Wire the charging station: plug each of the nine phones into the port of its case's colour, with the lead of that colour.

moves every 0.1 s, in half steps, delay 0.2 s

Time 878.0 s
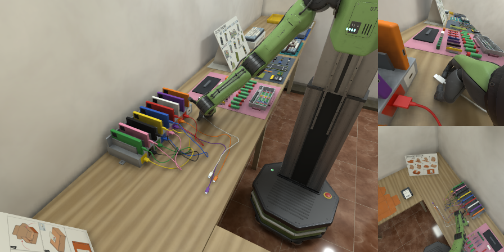C539 R511697514468592525562500579009t518530606i518564607m507544574r490540566e569620507

R502510506i500499501
Rt500506497i501493497m500500499r500500499
Rt501515493i503486492m500500497r500500497
Rt502521488i504480487
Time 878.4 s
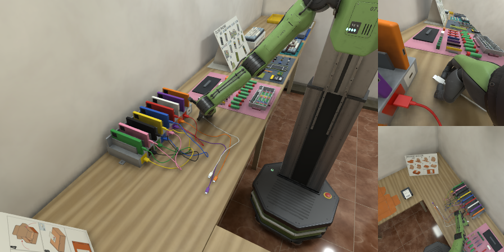C539 R511697514468592525562500579006t519531606i518561607m507544574r490540566e569620507

R501504504t501519490i501482488m500500497r500500497
R502500506t502519491i500480488m500500497r500500497
R504498505502498499500t502518491i502481489m500500497
R503494503503496501500t502517491i502482490m500500497r500500497
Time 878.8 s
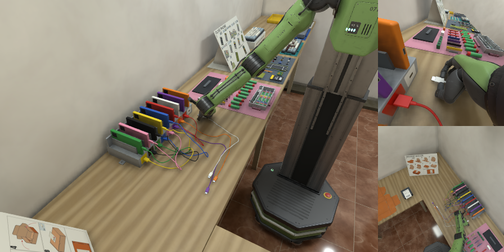C539 R511697514468592525561500579004t518533605i520560607m507544570r490540562e569620507

R503488501t501515492i503485491m500500497r500501497
R501480502503496503500t501512493i502487492m500500497
R500474500504500500500t501507496i501492495m500500497r500501497
R500472500t500503498i501496497m500500497
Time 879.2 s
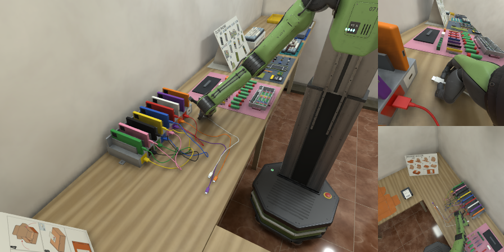C539 R511696514468591525560499580004t518533606i519560608m507544566r490541558e570621510

R499480498504502499500t500502499i501497498m500501498r500501498
R501492502r500502500
hold
Ri500496498
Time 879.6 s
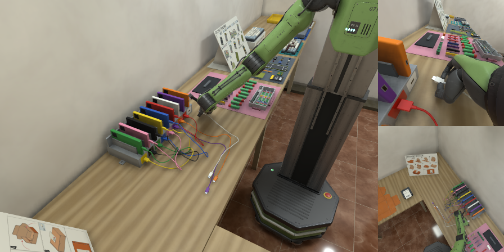C539 R511691514468591527560497580004t518533606i518560608m507545563r490542556e570620511

R500500500t500504499i500494498
hold
Rt500504498i501495498
hold
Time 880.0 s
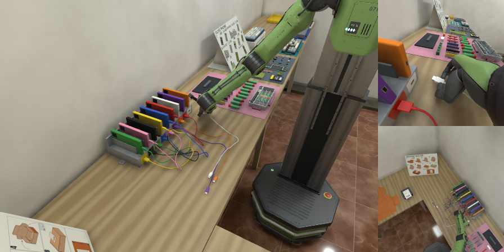C539 R511691515468591528560497580005t518533606i518560608m507545563r490543556e570620512

Rm500500501
Rt501503499i501496498r500499501
Rt500503499m500500502
Rr500499501
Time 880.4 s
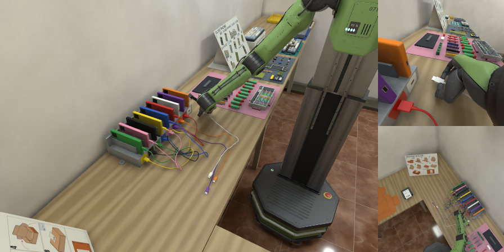C539 R511691515468591528560497580004t518533606i518560608m507545563r490543556e570620511

R494500500498494501500t500506497i501493496
R486500501496486500500t501507497m500500499r500500499
R477500503495480498500i501492496r500501499
R474500500493478499500
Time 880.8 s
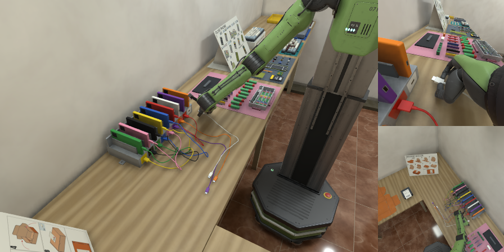C539 R510691515467591526558498581004t518533606i518559608m507545565r490542557e570620513

R472500500494480500500m500500499
R473498502496484500500
R475498503497490499500
R477500503
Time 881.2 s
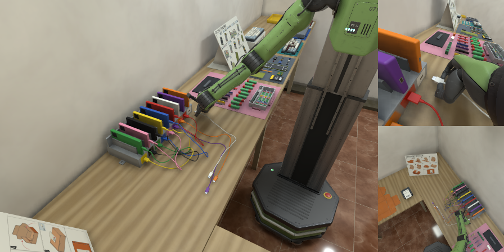C539 R504691515465592516545501589004t518533606i518559608m507545563r490543556e569619515

R482500503498498501500
R487498505
hold
R499500503
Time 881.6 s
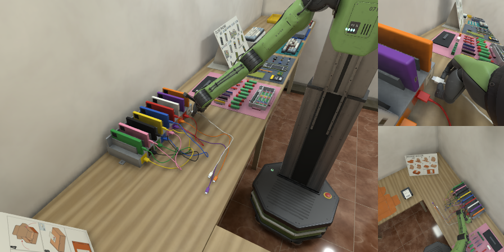C539 R501691515465592514543502590004t518533606i518559608m507545563r490543556e567618514

hold
hold
hold
R498498501
R496498501
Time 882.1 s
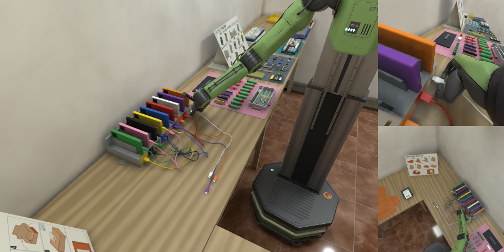C539 R500691516464592514543502590004t518533606i518559608m507545563r490543556e567618514

R494498502
R496500501
hold
R496498501
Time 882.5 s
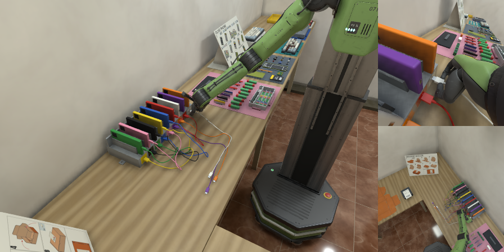C539 R499691516465592514543502590004t518533606i518559608m507545563r490543556e567617513

hold
R495500504t501508496i502491495r500500499
Rt501510496i502490495
R494500502t501512495i502489494
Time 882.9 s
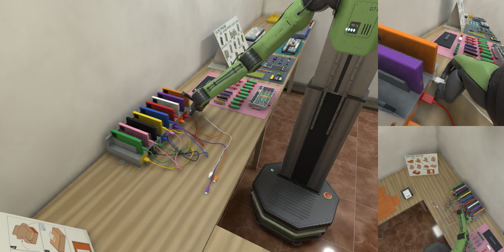C539 R499691516464592514543502590004t518533606i518559608m507545563r490543556e566617513

Rt501513494i502487493
Rt502515493i503486492
Rt502516492i503484491
hold
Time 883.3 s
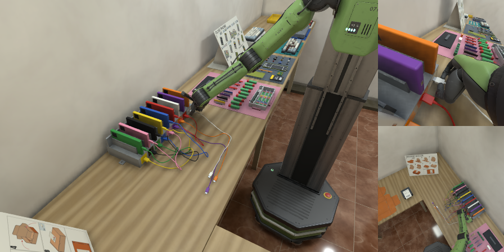C539 R499691517464592514543502590004t518533606i518560608m507545563r490543555e566617513

Ri503484490
hold
Rt503518490i502481487
Rt504522486i504477483
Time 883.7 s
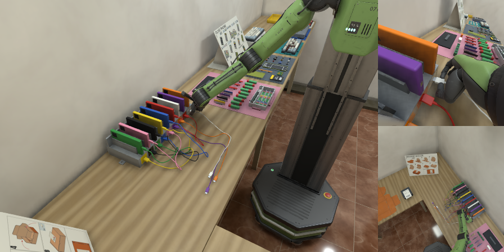C539 R499691517464592515543502590004t517534606i519560609m507545563r490543555e566617513

R496502501t505523486
R494502502499500503500i505477482
hold
R493502505t504524485i505477483
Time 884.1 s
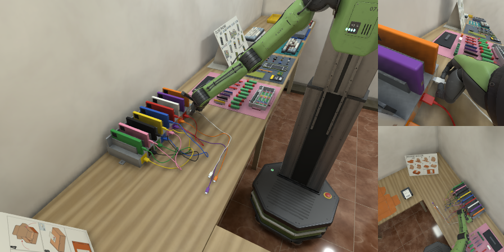C539 R499691517464592514543503590004t518533607i518560608m507545563r490543555e566617513

R491502506
hold
hold
hold
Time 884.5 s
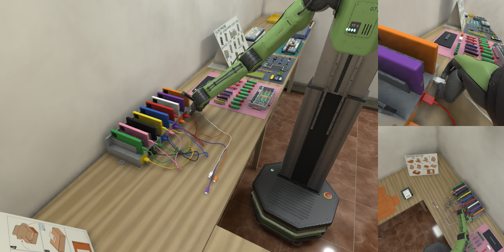C539 R499691517463592514543503590004t518533607i518560608m507545563r490543555e566617513

R491502504500500496500
R491500504501498491500
R491500504501498491500
R490500506501498491500
R491498504501498491500
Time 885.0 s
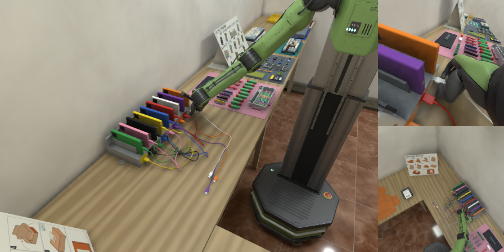C539 R499691517467593514542501591004t518533607i518560608m507545563r490543555e565616512

R491498506501498491500
R491500506
hold
hold
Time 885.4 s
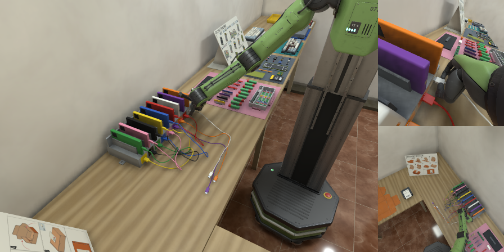C539 R499690517472595515541498591004t517533607i518560608m507545563r490543555e563615510

hold
hold
R490502506
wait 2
R490502506498502501500
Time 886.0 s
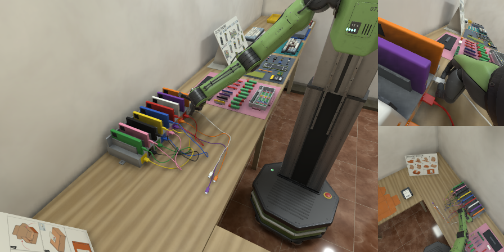C539 R499690517472595515541498591004t517533607i518560608m507545563r490543555e563615510

hold
R488504507
hold
R488502507
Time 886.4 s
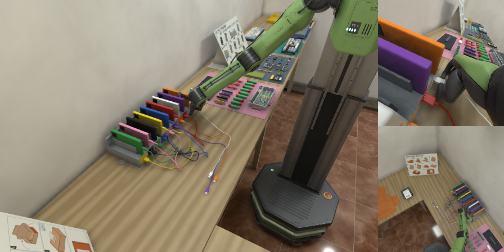C539 R498691517472595515542498591004t517534607i518560608m507545563r490543555e563615509

R488500507
hold
hold
hold
